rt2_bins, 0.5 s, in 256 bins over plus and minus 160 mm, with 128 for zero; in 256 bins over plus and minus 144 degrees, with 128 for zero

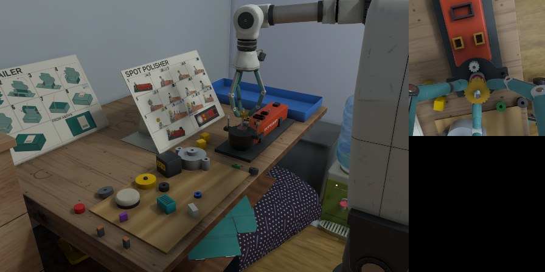R 495 -435 889, 0 0 -100, -77 64 0, 32, tips 0 -22 199, 19 12 199, -20 11 199. Base. Camera -3 468 1297, 53 -73 -44, -81 -59 0

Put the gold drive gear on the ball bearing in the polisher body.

0 128 129 99 128 128 128 230 128 126 128 130 130 128 126 129 128 128 128 128
